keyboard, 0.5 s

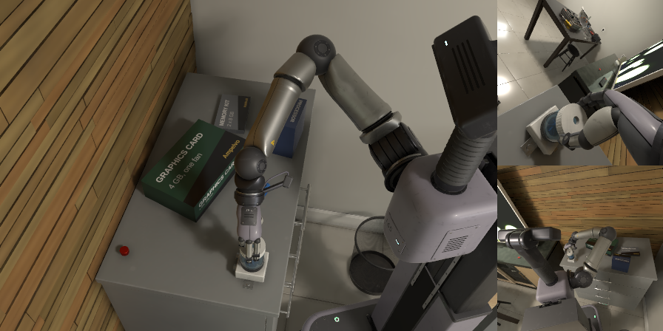R 16 942 557, 0 100 2, -5 2 -100, 51, tips 14 7 105, 20 71 105, 5 71 105, -8 36 47. Base. Camera 1048, 0 76 65, 100 -1 0

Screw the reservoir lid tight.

> r1 s1 e23 x17 thumb 2 7 -2 index 1 -2 0 middle 0 -3 -1
